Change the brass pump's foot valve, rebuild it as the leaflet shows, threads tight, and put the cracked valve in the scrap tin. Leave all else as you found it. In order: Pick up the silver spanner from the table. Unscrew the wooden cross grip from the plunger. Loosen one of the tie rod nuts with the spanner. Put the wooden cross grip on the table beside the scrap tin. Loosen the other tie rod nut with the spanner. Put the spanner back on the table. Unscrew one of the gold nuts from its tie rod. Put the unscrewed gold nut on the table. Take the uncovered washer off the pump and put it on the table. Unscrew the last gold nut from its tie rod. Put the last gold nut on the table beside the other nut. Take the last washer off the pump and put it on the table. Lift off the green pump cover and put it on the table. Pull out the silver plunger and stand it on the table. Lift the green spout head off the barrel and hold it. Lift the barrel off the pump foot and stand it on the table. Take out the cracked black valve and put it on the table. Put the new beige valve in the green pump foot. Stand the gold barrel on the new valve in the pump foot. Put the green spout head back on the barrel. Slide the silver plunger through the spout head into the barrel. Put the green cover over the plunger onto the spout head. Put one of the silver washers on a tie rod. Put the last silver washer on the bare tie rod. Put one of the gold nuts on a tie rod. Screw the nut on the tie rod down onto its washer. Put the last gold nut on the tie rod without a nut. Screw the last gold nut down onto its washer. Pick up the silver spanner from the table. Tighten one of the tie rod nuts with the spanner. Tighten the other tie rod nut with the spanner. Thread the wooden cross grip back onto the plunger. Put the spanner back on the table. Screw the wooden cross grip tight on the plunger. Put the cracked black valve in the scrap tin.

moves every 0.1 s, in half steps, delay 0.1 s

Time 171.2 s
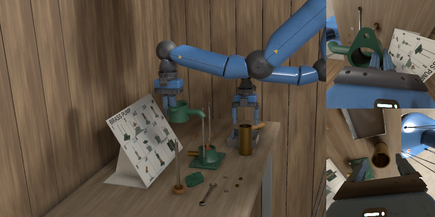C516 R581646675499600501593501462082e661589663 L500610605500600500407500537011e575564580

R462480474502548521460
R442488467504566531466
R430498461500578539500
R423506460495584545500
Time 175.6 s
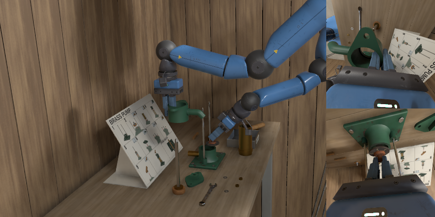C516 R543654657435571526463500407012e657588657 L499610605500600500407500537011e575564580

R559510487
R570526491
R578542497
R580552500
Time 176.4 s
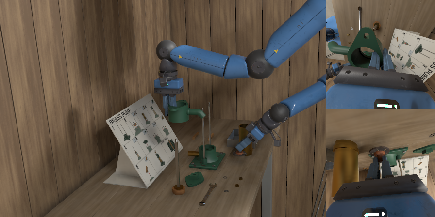C516 R570667654434571526463500407012e677590661 L500610605500600500407500537011e575564580

R500530500
R500522500500500500518
R502512499
hold
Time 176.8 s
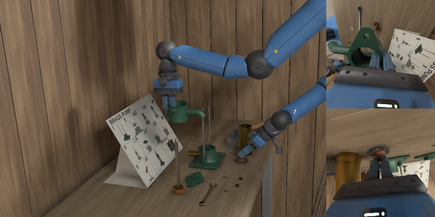C516 R571675654434571526463500407012e674590660 L499610605500600500407500537011e575564580

hold
R503498501
hold
hold
hold
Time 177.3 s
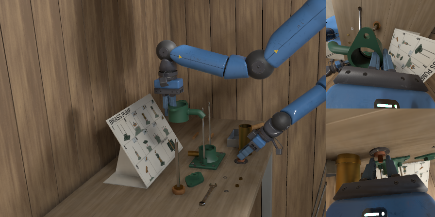C516 R571675654434571526463500407030e674590660 L500610605500600500407500537011e575564580

R502484499
R502470499
R500460500
R497454503502500499500
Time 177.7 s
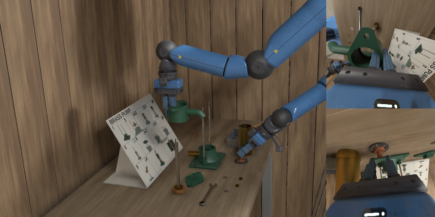C516 R571671654434571526463500407030e676590660 L500610605500600500407500537011e575564580

R484444513504498499500
R469438525507496495500
R456436541510494494500
R451440556510494494500
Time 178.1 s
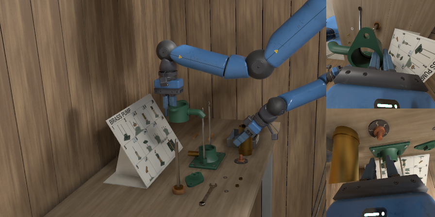C516 R566659658436572527465504406030e678590661 L500610605500600500407500537011e575564580

R463452573507498495500
R478466589506500498500
R489480601503502501500
R498488607499504503500
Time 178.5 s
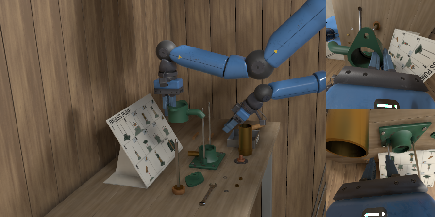C516 R559650675438572529467510406030e674590660 L499610604500600500407500537011e575564580

R502492607499504503500
R500494608499504503500
R500496608499506503500
R502496607498506501500
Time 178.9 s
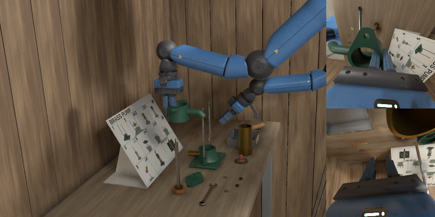C516 R558648699437572530465508407030e672590661 L500610605500600500407500537011e575564580

R502496607498506501500
R502496607497506503500
R502496607
R502494607498504501500
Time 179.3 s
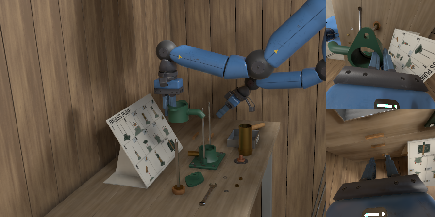C516 R558648722437571531461505408030e665589666 L500610604500600500407500537011e575564580

R502494607498506501500
R502496607497506503500
R502496607497506503500
R501494605
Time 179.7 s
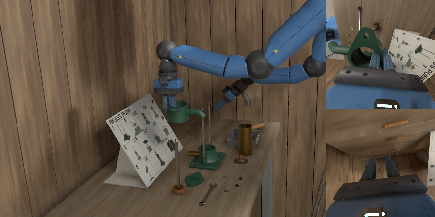C516 R558647746437571531458502409030e656587676 L500610605500600500407500537011e575564580

R501494594498504501500
R502496579498504501500
R502496553498504501500
R504496531
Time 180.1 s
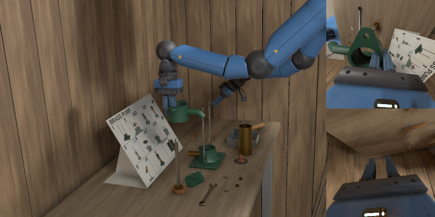C516 R558647765437571532455501411030e648580690 L500610605500600500407500537011e575564580

R503498514
hold
hold
hold
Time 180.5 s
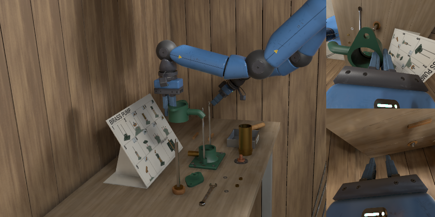C516 R558647768437571532455500411030e646578694 L500610605500600500407500537011e575564580

hold
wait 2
R501500497
hold
R502498499
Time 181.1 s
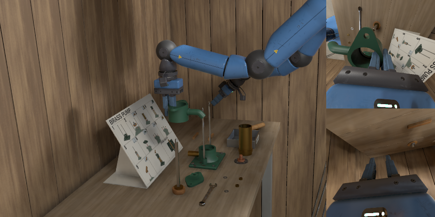C516 R558647768437571532455500411030e646579693 L500610605500600500407500537011e575564580

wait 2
B501500501
B505499506
B511498512
B517497518
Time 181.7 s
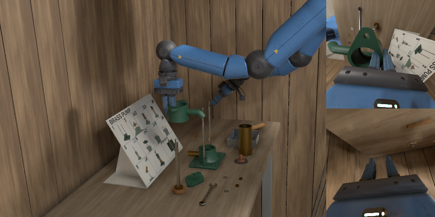C516 R556646767437571532455500411030e645579694 L499610604500600500407500537011e575564580

B521497524
B524496528
B527496531
B529496533
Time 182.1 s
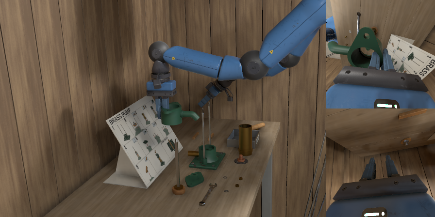C516 R537647764435571527462500408030e631579696 L492610596500600500405500530011e569564578

B529496534
B529495533
B527495532
B524496529
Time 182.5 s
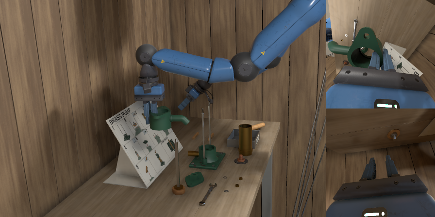C516 R510647755433571521471500404030e610579697 L482610584500600500402500520011e561564573

B520497524
B516497518
B511498512
B506499506
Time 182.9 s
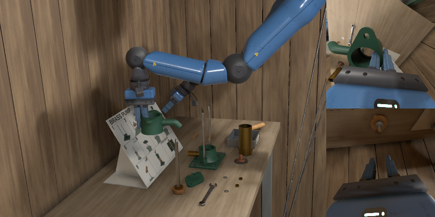C516 R491647747432571515478500402030e595579697 L475611574500600500401500513011e555564570

hold
hold
hold
hold
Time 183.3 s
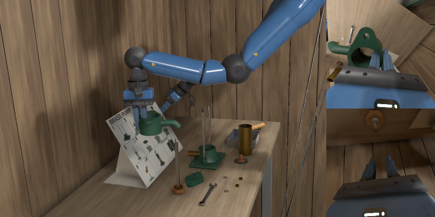C516 R489647746431571515479500402030e593579697 L475610573500600500401500512011e554564569

hold
hold
hold
hold
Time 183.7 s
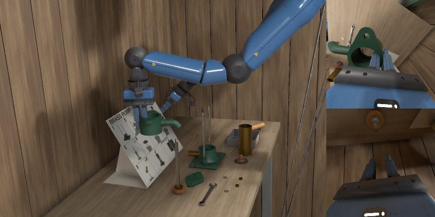C516 R489647746431571515479500402030e593579697 L475610573500600500401500512011e554564569

hold
hold
hold
R504496502
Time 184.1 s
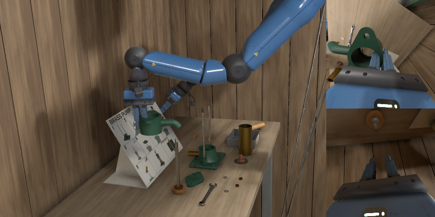C516 R489647746431571515479500402030e593579697 L475610573500600500401500512011e554564569

hold
hold
hold
R502502500 L502496500
R502516500e500516502 L502510500e500516500
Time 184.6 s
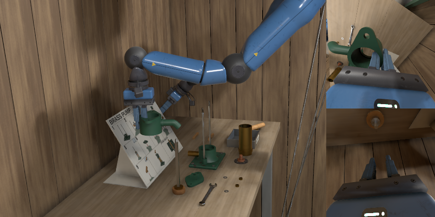C516 R489646746431571515479500402030e594579697 L475610573500600500401500512011e554564569

R502532500e500536500 L502526502e500536500
R502544500e500544502 L504540502e500546500
R500550502e497540504 L502546500e500542500
R500550502e497538504 L502544500e500542500
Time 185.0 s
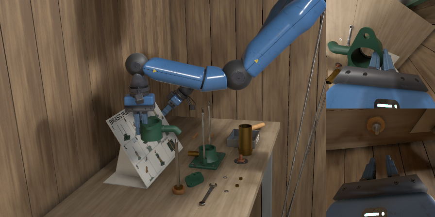C516 R489653746431571515479500402030e594585697 L475617573500600500401500512011e554570569

R502544500e500542502 L502538500e498540500
R502538500e502542500 L502534502e498540500
R502532500e504544500 L504528500e498540500
R502518500e506536497 L502512500e498530500
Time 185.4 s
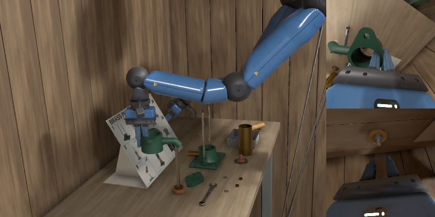C516 R489664746431571515479500402030e593594697 L475628573500600500401500512011e554580569

Re504516500 L502498500
hold
hold
hold
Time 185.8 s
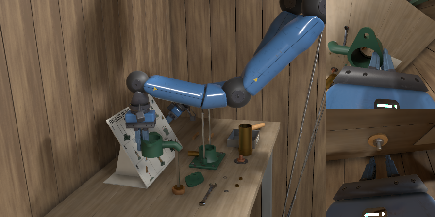C516 R489666746431571515479500402030e594599697 L475630573500600500401500512011e554584569

hold
R504508500500498502500
R504518500
R504528500
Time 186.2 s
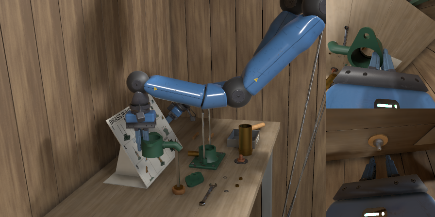C516 R489667746431571514480500402030e594599697 L475630573500600500401500512011e554584569

R504534500
R504528500
R502516502
R502508502
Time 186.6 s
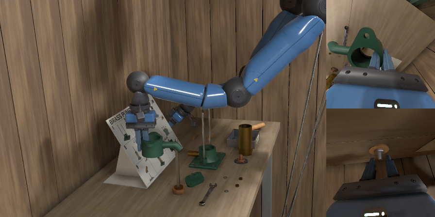C516 R490674746430570514480500402030e591597699 L475630573500600500401500512011e554584569

R502502500
hold
R502498500500500500469
hold
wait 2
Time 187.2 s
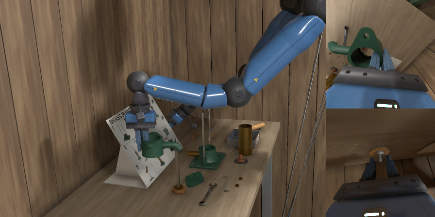C516 R490675746431571514480500402030e590596699 L475630573500600500401500512011e554584569

hold
hold
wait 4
R500498500
hold
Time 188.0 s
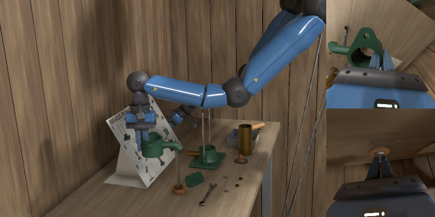C516 R490675746431571514480500402012e590596699 L475630573500600500401500512011e554584569

hold
hold
R502494500e498494502 L502490500
R502482500e498480502 L502476500e500482500
R502464500e500466502 L504458500e500468500
